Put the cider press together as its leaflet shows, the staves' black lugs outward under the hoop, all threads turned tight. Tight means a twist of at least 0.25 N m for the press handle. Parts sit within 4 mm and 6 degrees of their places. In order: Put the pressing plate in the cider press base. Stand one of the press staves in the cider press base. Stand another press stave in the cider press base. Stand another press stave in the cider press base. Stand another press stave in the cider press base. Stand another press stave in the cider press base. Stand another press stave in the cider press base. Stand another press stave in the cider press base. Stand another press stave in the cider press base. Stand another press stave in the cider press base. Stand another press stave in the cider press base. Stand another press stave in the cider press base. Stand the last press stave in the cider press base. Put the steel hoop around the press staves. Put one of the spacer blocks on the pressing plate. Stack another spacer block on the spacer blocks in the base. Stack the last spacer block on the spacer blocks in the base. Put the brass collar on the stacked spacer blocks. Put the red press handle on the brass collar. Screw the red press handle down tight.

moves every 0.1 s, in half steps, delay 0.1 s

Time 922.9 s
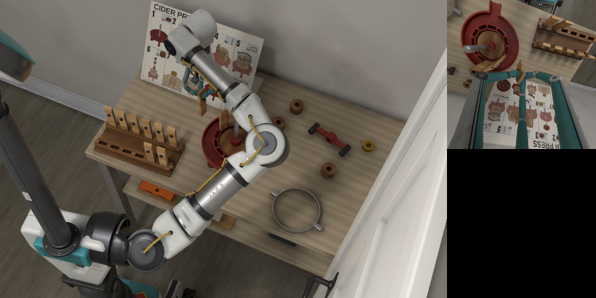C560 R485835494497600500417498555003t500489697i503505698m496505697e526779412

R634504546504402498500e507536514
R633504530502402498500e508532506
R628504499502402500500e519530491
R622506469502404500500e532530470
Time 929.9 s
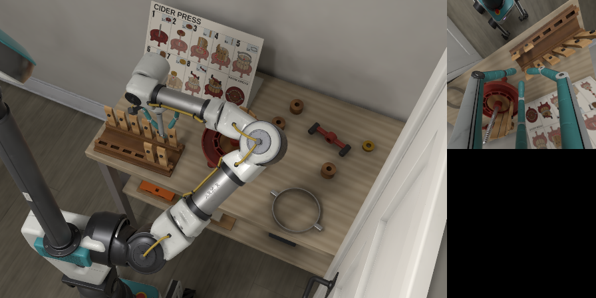C560 R452850469501600501499499600028t500480699i517510700m482510699e521769410

R439544484500558502500
R463530490500536502500
R482514495500518502500
hold
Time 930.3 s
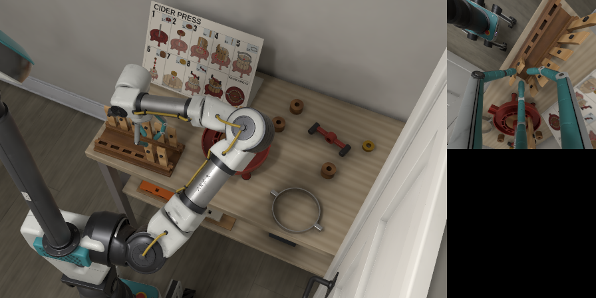C560 R441858466500600500535500594028t500480699i517510700m482510699e514766416

hold
R498498498
hold
hold
R498514500
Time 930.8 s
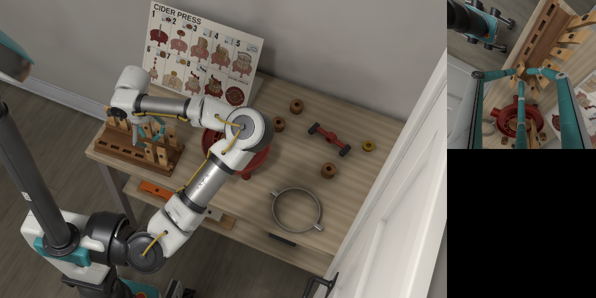C560 R440859466500600500537500593028t500480699i517510700m482510699e514766416

R498528500500502500500
R498538500
R496538502
R496534500e500510508
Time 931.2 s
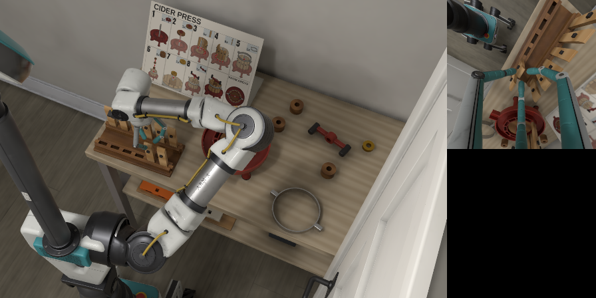C560 R440863466500600500538500593028t500480699i517510700m482510699e515768418

R498528498t500503500i498498500m502499500e500508506
R498518498t500505500i496497500m504498500e502506502
Rt500505500i496497500m504498500
Rt500505500i495498500m504498500
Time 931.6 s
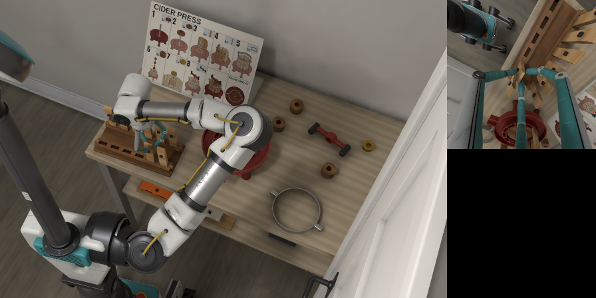C560 R440868466500600500538500593024t500482699i516509700m483509699e514769419

Rt500505500i495498500m504498500
Rt500501500i495497500m504498500
Rt500499500i500499500m504497500
Rm504497500
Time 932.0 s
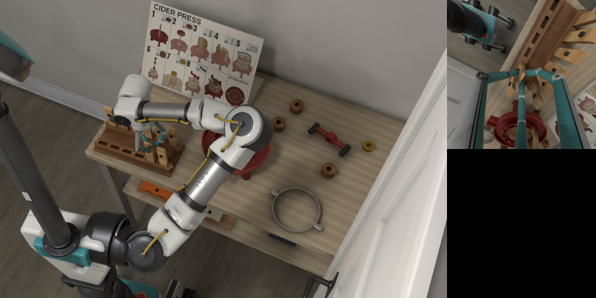C560 R440868466500600500538500593013t500487700i510507700m489507700e514770419

Rm505497500
Rt500503499i498498499m502498499
Rt500519493i478487490m519488490
Rt500534484i461477477m536477477
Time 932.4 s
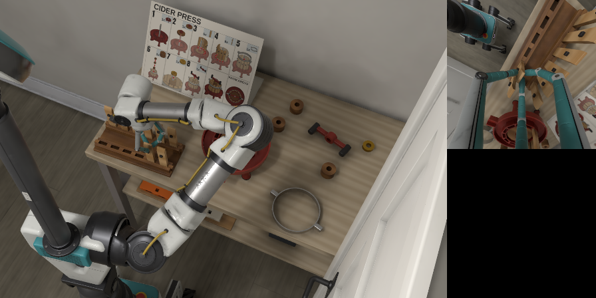C560 R440868466500600500538500593011t500485700i511506700m493506700e514770419

R496494498t500543477i456472469m544471467
R496476498m543470468
R498454498t500539480i456471468m544471467
R498428498
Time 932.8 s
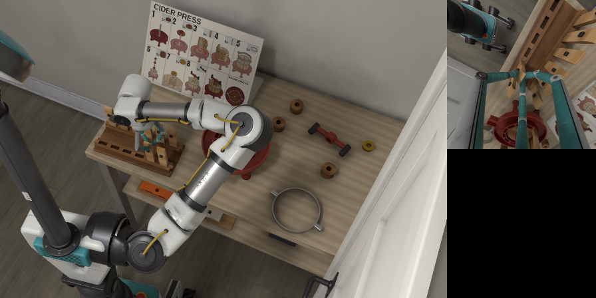C560 R440868466500600500538500593003t500490697i504506697m497506698e514769419

R498406498
R498382500e494460468
R500366498
R518368493500490498500
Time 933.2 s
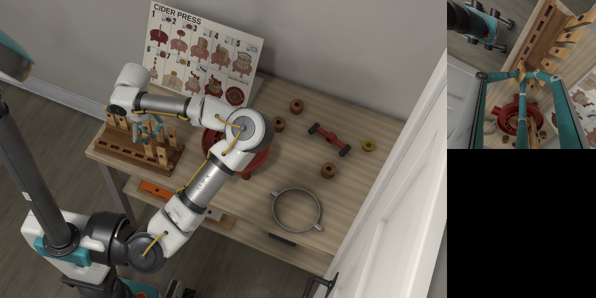C560 R440854466499600500538500593003t500490697i503506697m497506698e514765415

R547384489500476498500
R587424481500454500500
R620464477500440500500e582550431
R640492472500430500500e593570423
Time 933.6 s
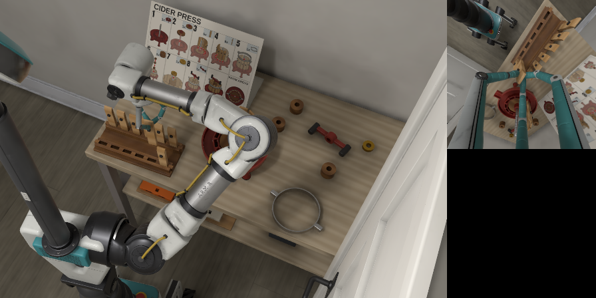C560 R447834465500600501526499596003t500490697i503506697m497506698e518762406

R644504472500426498500e587574421
R644506472500424498500
R642506472500426498500
R644504472500426498500
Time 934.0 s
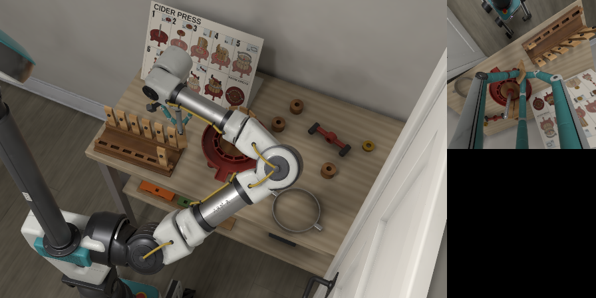C560 R471834461499600501485499599003t500490697i503506697m497506698e533774393

R644506470500426498500e553576419
R644504472502424498500e543568420
R644506472502424498500
R642506472502424498500
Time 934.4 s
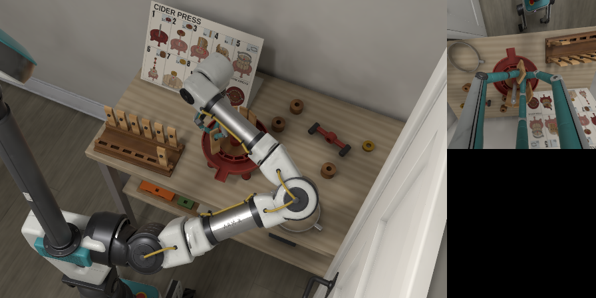C560 R496835456498600501445498583003t500490697i503506697m497506698e543787380

R644506474500426498500
R641504494500422498500
R633504520500420498500e504518492
R606504564502418498500
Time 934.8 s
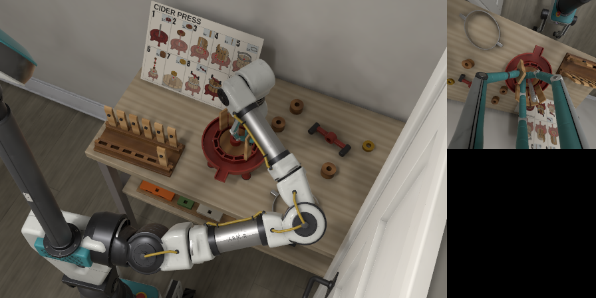C560 R521836453497600501414497551003t500490697i503506697m497506698e547796370

R576506599502420498500
R535514616502424498500
R502524612500432498500
R477534583502452498500
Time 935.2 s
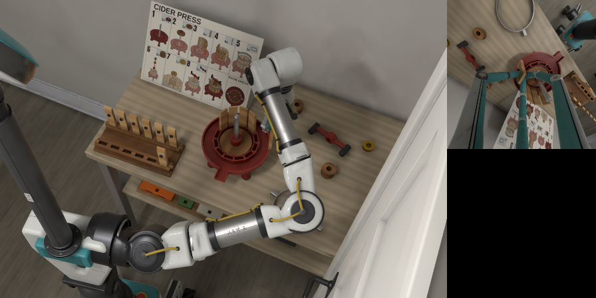C560 R537838466495600500400495507003t500490697i503506697m497506698e545794379

R465538548
R471528518
R484512503
hold
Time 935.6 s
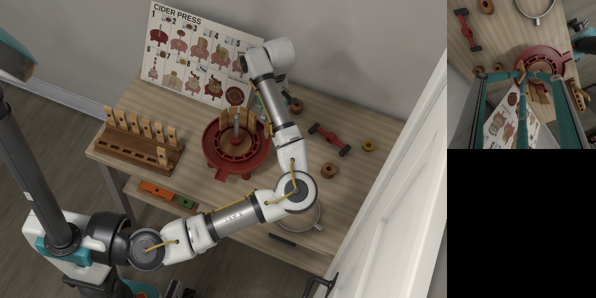C560 R533844477496600499401496486003t500490697i503506697m497506698e543794388

hold
hold
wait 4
R484500497
R472502498498500498500
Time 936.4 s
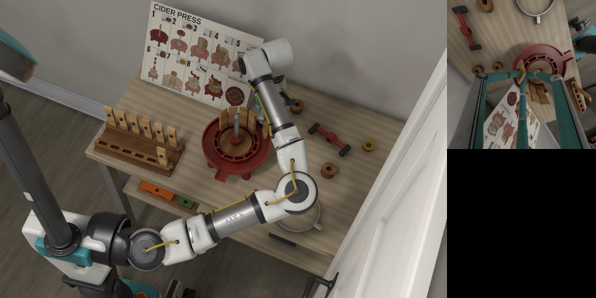C560 R533844477496600500401496486003t500490697i503506697m497506698e543795388

R462504498
R460506498e498496508
R468506496498500500500e498494502
R480508497e500500502
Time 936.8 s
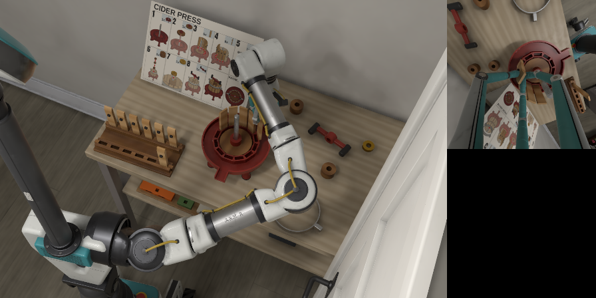C560 R528846477497600499401497486003t500490697i503506697m497506698e543794389

R488510497e502506498
R494512500e502508500
R496512498
R498512498
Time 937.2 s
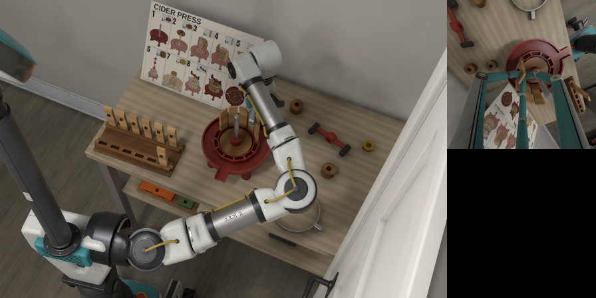C560 R526848477497600498401497486003t500490697i503506697m497506698e543794389

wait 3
R496498498
hold
hold
R498506498
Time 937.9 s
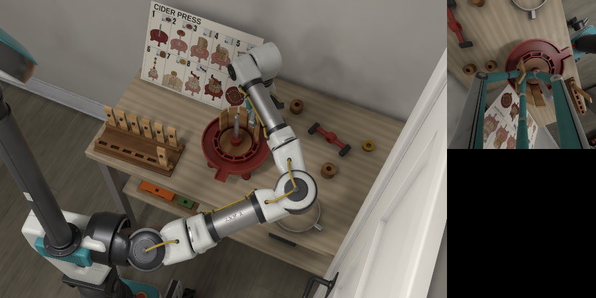C560 R526850477497600498401497486003t500490697i503506697m497506698e543795389

R498514498
R498518498
R496516500t500530487i466477479m535477478
Rt500510496i488492494m513492494
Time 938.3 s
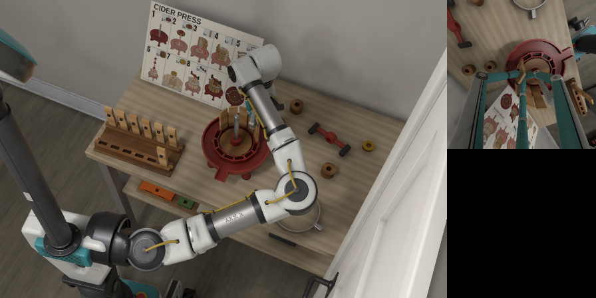C560 R526852477497600498401497486003t500490697i503506697m497506698e543796389

Rt500499500i500500501m499500500
R496498498t500499500i501500500m499500500
Rt500499500i501501500m499501500
Rt500499499i501501499m499500499
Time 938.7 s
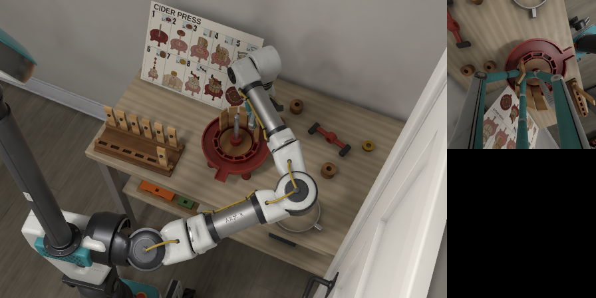C560 R526853477497600498401497486008t500487698i505507698m495507698e543796389

Rt500495500i506502500m495502500
Rt500493501i508502501m491502501
Ri508502501m492502501
Rt500499501i505501501m494501501
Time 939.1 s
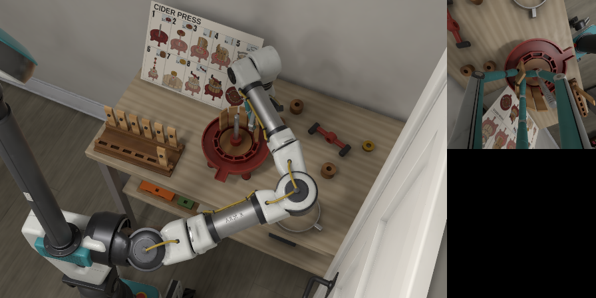C560 R526853477497600498401497486018t500482698i511509698m490509698e543796389

Ri503500501
R496498498
hold
hold
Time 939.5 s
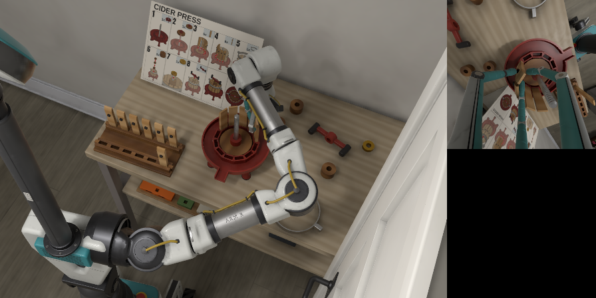C560 R526853477497600498401497486025t500480699i516510699m484510699e543796389

R496492498
R496474498
R496448498500504500500
R496418498500522500500
R492400498500542498500e488462505
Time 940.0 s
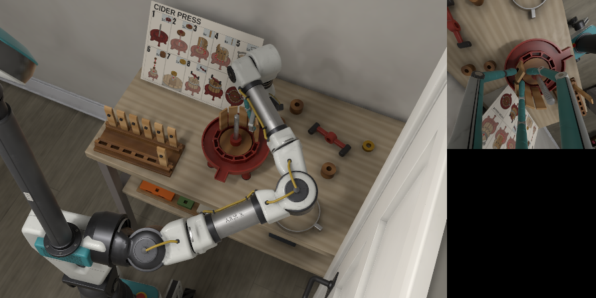C560 R525850477497600498401497487025t500480699i516510699m484510699e543796389

R468400492500566498500e486456503
R439414486500580498500e484452505
R401444478500588498500
R375470475500590498500
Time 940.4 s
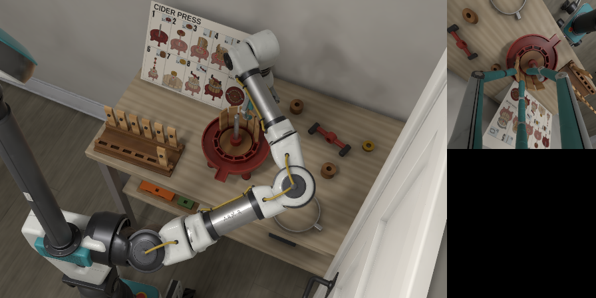C560 R522835476497600499402497519025t500480699i516510699m484510699e541788390

R358494470500592498500
R354508470500592500500t500499500i501501500m498500500e485470509
R354524470500592500500e481466513
R358538470498592502500e479468519
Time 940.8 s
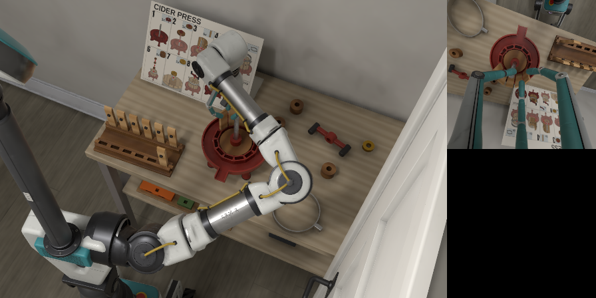C560 R500832472499600501425499566026t500480699i517510699m483510699e538783391

R363552472498592502500e479474525
R369564472498592502500e476476531
R373572475500590502500e472478538
R377574473500588500500e465476546
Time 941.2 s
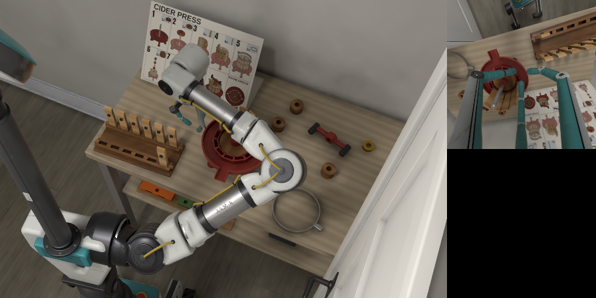C560 R477840467500600501469499595028t500480699i517511700m482510699e533776396

R389570476500580502500e465478544
R407564479500570502500
R427554484500558502500
R443546487500546502500
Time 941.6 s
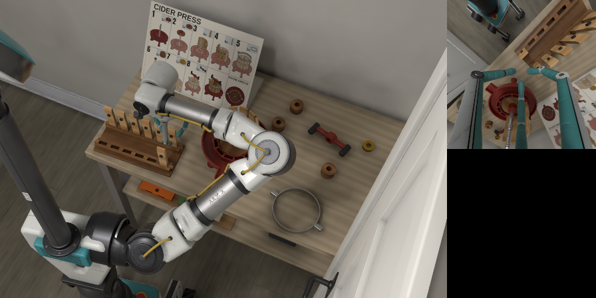C560 R458852463501600500516499599028t500480699i517511700m482510699e527771404

R464528492500530502500
R482514495
hold
hold
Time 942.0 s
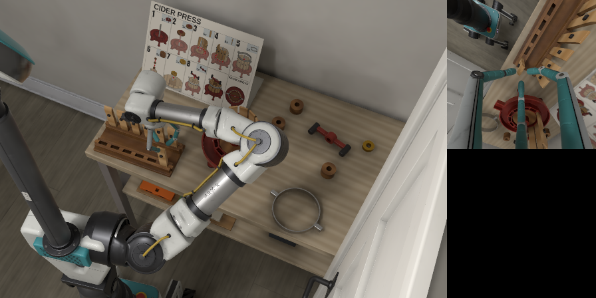C560 R451859462500600500537500593028t500480699i517511700m482510699e523770408

hold
hold
hold
R496512500500502500500
R496528500500504500500
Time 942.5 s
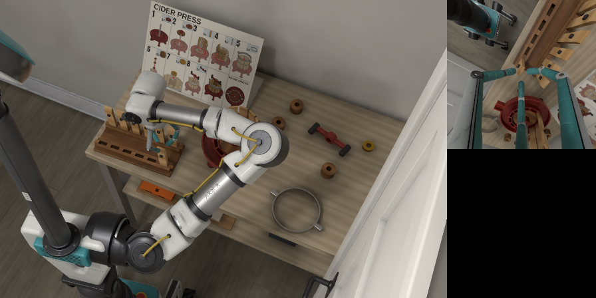C560 R451859462500600500537500593028t500480699i517511700m482510699e523770408

R496538500
R498538500500504500500
R498532500
R496528500t500502500i498498500m502499500e502510506
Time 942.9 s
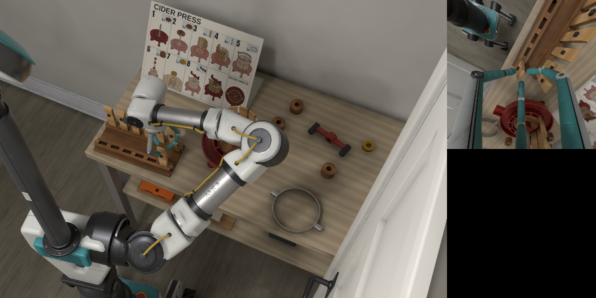C560 R451865462500600500539500592028t500480699i517511700m482510699e524773410

R496518498t500504500i496497500m504498500
Ri496497500m504498500
Rt500504500i496498500m504498500
Rt500504500i496498500m504498500
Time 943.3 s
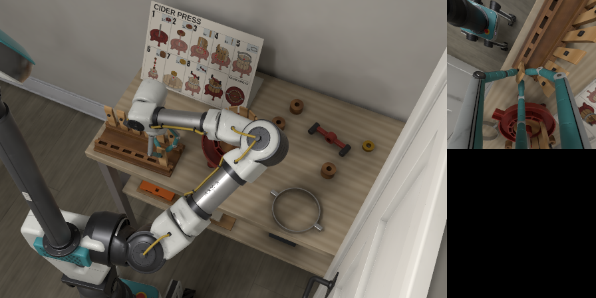C560 R450868462500600500540500592019t500483699i513508699m486508699e523774411

R498498500t500504500i496498500m504498500
Rt500499500i496497500m504498500
Ri500499500m504497500
Rm504497500
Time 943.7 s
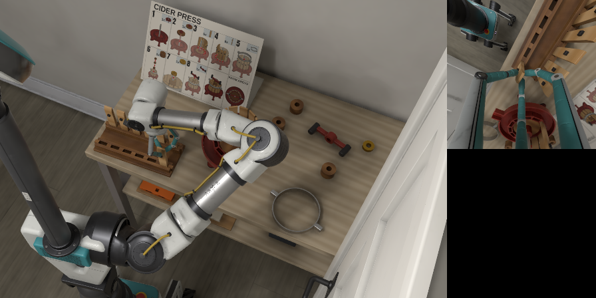C560 R451868462500600500540500592013t500485699i510506700m490507700e523774411

Rm504497500
Rm505497500
Rm505496500
Rt500515494i480489491m518488490
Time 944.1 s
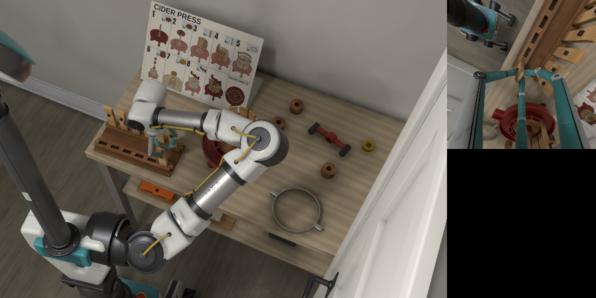C560 R451868462500600500540500592010t500483699i511506700m495504700e523774411

Rt500531487i462478479m535478477
R498494498t500542479i452473467m546472464
R498476498t500540480
R496452498t500539481
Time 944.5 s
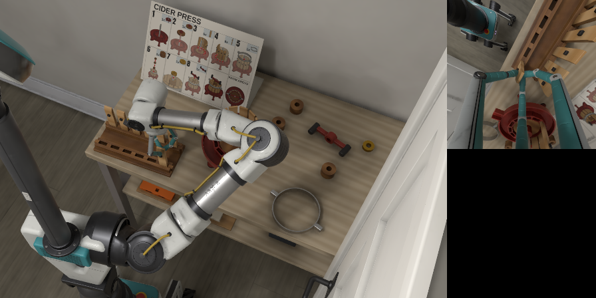C560 R451868462500600500540500592002t500487697i505503698m499504698e523774411

R496426498
R496404498
R496380498e490458469
R502364498500498498500e488454465
